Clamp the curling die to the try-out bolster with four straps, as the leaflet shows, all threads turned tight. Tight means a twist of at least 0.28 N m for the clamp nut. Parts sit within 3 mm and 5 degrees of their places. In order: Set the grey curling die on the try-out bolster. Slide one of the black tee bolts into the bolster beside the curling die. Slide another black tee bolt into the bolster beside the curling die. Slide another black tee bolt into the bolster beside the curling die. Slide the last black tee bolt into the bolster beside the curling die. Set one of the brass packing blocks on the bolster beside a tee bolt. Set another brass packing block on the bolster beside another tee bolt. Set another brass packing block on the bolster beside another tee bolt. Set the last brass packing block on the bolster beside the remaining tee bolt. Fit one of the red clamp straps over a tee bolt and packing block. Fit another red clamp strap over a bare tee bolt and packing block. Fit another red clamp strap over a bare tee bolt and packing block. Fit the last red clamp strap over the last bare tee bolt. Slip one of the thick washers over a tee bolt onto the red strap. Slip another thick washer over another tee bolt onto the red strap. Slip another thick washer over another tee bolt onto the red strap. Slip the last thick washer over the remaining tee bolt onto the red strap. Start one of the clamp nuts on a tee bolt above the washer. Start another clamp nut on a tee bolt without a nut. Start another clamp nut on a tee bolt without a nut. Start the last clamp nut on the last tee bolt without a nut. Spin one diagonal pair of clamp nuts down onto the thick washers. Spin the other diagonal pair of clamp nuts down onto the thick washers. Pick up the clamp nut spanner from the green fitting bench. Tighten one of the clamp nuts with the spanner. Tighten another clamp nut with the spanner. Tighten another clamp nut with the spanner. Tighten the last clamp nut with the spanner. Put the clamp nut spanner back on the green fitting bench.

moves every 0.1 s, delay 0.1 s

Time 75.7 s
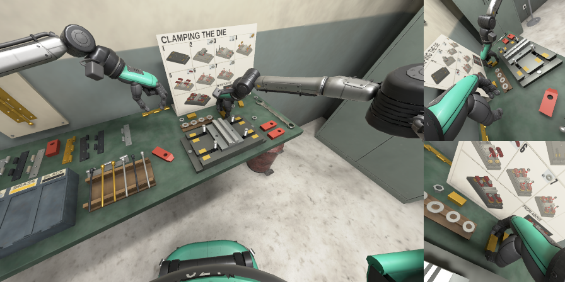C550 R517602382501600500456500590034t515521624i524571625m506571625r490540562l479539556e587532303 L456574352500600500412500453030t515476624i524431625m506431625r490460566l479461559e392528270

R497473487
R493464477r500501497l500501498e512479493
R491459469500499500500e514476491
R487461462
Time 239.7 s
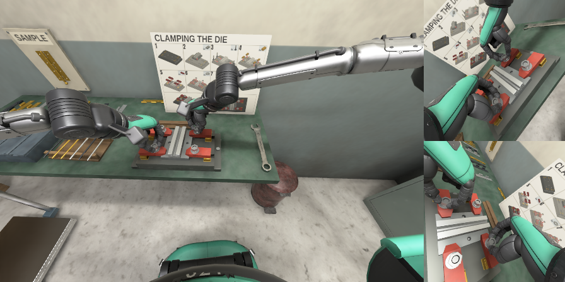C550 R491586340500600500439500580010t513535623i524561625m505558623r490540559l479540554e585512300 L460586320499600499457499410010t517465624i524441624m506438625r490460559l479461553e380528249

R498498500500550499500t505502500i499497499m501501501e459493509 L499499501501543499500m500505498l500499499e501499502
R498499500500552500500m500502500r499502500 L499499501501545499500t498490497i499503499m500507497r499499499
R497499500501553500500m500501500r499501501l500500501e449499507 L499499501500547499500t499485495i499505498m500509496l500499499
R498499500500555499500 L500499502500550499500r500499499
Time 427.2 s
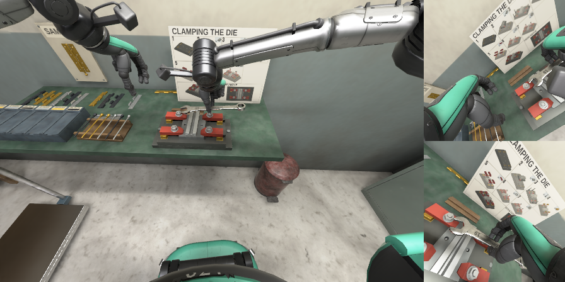C550 R501576359508600506505494600014t515532624i524561625m506561625r490543556l478542551e574507301 L447554352499600500489500401054t515488625i523419626m506419625r490460566l479461559e389523266

R501511518501497500500 L458506495500504500500
R500510509 L471502497500503500500
R500508503 L483502498500502500500
R500504500 L493501499
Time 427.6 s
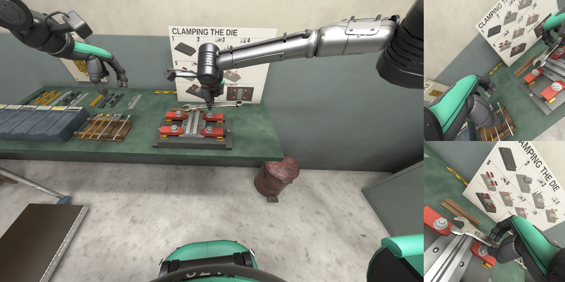C550 R501580366507599507501493600014t515532624i524561625m506561625r490543556l478542551e573510303 L432557350500600500483500401054t515488625i523419626m506419625r490460566l479461559e383526256

hold
hold
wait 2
R499500499500499500500
R497500499
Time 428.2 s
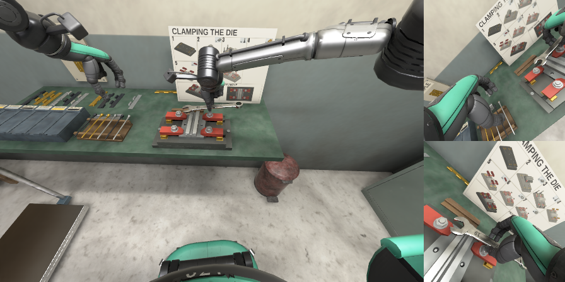C550 R501581366507599507501493600014t515532624i524561625m506561625r490543556l478542551e573511303 L430557350500600500483500401054t515488625i523419626m506419625r490460566l479461559e382527255

R494501498
R492501497
R492501497
R493500498
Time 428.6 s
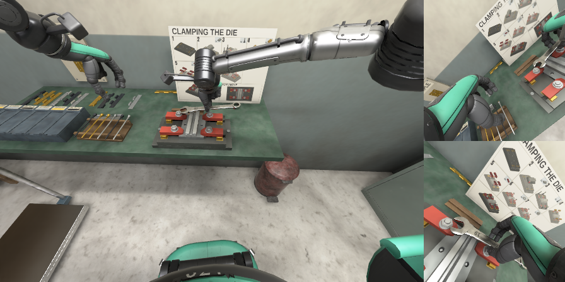C550 R498582366507599507500493600014t515532624i524561625m506561625r490543556l478542551e571512304 L430557350500600500483500401054t515488625i523419626m506419625r490460566l479461559e382527255

R494500498t503523491
R496499499
R498499499
hold
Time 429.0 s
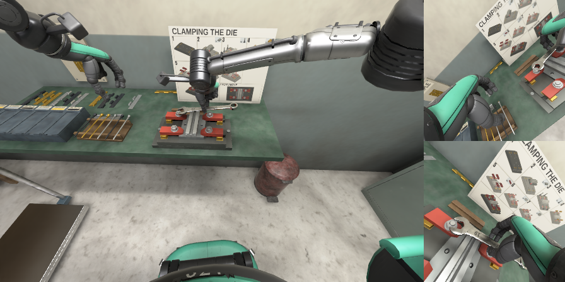C550 R496582365507599507500493600014t515531624i524561625m506561625r490543556l478542551e569512304 L430557350500600500483500401054t515488625i523419626m506419625r490460566l479461559e382527255

Rt503525491i498486495
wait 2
R499500499
R496500499
R493501498t502524491i497488495
R492501497
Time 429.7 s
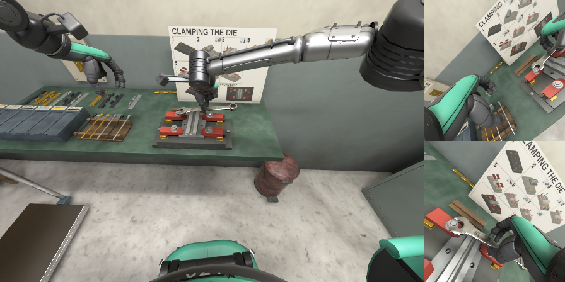C550 R495582365507599507500493600014t515531624i525560625m506560625r490543556l478542551e568512304 L430557350500600500483500401054t515488625i523419626m506419625r490460566l479461559e382527255

R495501498
R498500498500501500500
R499499494500507500500t503525490i498487495e493496500
R499499488500514500500e487495500
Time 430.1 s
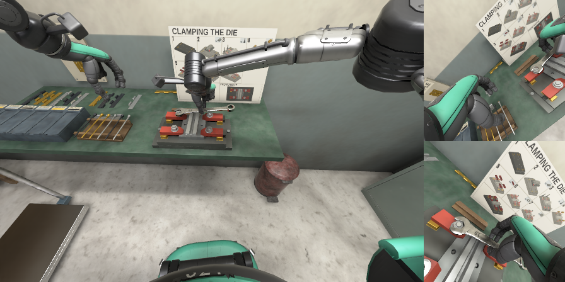C550 R493583364507599507501493600014t514531624i524560625m506560625r490543556l478542551e566513305 L430557350500600500483500401054t515488625i523419626m506419625r490460566l479461559e382527255

R497499483500521500500e481497501
R495499480500525500500t503526490i498486495m500487494e476499501
R493499479500527500500t503527490e472503501
R491499480500528500500e469504500
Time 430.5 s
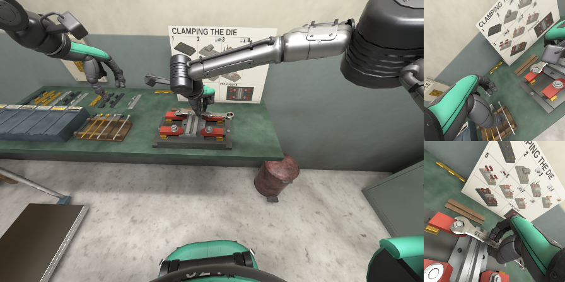C550 R492583358508600505528493596014t515531624i524560625m506560625r490543556l478542551e559511305 L430557350500600500483500401054t515488625i523419626m506419625r490460566l479461559e382527255

R489499481499527500500e467505499
R488499482499525500500t502525491i497487495m499488494
R490499486499520500500
R493499491500514500500t502524492m499489495e484510500
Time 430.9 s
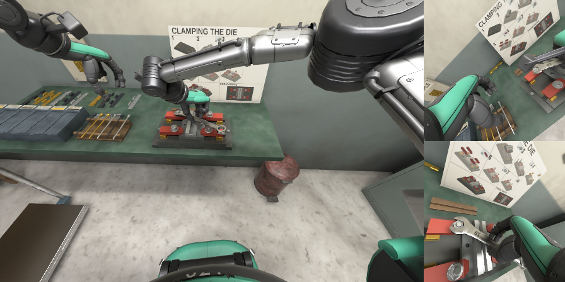C550 R488583350509600501562494578014t515531624i524560625m507560625r490543556l478542551e547513304 L430557350500600500483500401054t515488625i523419626m506419625r490460566l479461559e382527255

R496499496500507500500t502523492e493507500
R499499499i498488496e497505501
Re499500500
hold
